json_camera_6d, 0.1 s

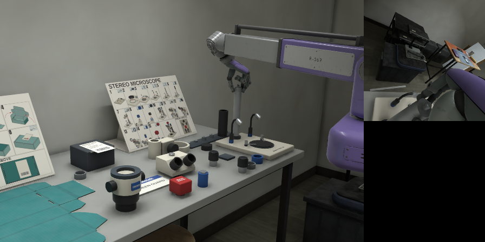R 242 -137 1742, -3 97 25, 98 -2 19, 26, tips 15 26 122, 25 67 123, 6 67 123, -8 28 65, -17 31 57. Base. Camera 530, 3 -97 -24
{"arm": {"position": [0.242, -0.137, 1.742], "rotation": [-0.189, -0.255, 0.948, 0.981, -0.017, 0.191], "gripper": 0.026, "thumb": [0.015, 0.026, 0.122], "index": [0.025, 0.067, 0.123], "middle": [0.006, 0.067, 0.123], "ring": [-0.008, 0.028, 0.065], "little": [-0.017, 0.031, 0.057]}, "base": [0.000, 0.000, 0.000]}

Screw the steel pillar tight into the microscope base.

{"arm": {"position": [0.241, -0.136, 1.742], "rotation": [-0.062, -0.246, 0.967, 0.998, 0.011, 0.067], "gripper": 0.026, "thumb": [0.015, 0.026, 0.122], "index": [0.025, 0.067, 0.123], "middle": [0.006, 0.067, 0.122], "ring": [-0.008, 0.028, 0.066], "little": [-0.017, 0.031, 0.057]}, "base": [0.000, 0.000, 0.000]}
